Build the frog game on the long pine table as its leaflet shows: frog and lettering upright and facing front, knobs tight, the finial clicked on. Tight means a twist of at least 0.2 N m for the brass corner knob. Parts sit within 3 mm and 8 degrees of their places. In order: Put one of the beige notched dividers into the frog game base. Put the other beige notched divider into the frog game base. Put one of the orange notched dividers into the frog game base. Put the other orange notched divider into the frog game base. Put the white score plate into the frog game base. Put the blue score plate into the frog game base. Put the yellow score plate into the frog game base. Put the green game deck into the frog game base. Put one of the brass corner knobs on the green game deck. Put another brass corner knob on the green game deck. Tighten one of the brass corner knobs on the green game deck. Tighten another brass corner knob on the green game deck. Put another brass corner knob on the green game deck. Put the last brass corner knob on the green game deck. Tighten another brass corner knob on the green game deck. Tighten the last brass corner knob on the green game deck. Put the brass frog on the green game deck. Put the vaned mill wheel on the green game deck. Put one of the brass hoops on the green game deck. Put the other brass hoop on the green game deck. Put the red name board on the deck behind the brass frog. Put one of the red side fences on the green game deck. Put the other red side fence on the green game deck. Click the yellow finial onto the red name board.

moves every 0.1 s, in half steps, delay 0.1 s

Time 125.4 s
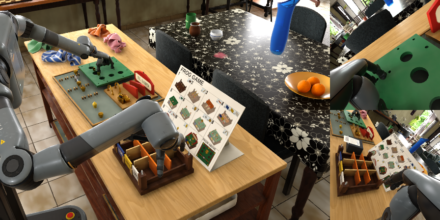C535 R499677431500600500530500595096t517487622i529606623m506607625r482607621e410649393 L409739686500600500425500434042t515493624i527414625m506456568r487460560e331645621

L500480500m500500497r500499497
L500458500e487464511
L500428500t506467495m500500497e479440515
L502406494t507467495r500499499e475428516
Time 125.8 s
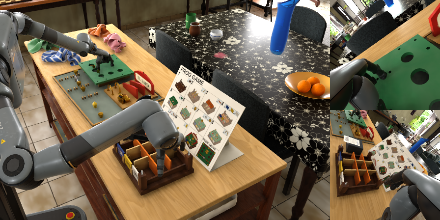C535 R499677431500600500530500595096t517487622i529606623m506607625r482607621e410649393 L409733686500600500424499435041t514493624i527414625m506456566r487459558e329642622

L512402473e475424512
L520414448
L529440426
L538462409500502500500
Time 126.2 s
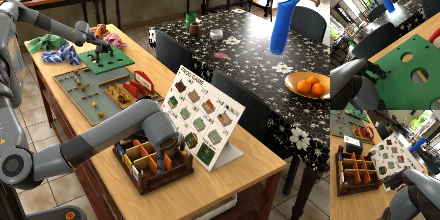C535 R499677431500600500530500595096t517487622i529606623m506607625r482607621e410648393 L412714679500600500425500434041t515493624i527414625m506456564r487458557e323626624

L541482401
L541492399
L541496399498502500500
L541496401t507467495m500499499r500499499
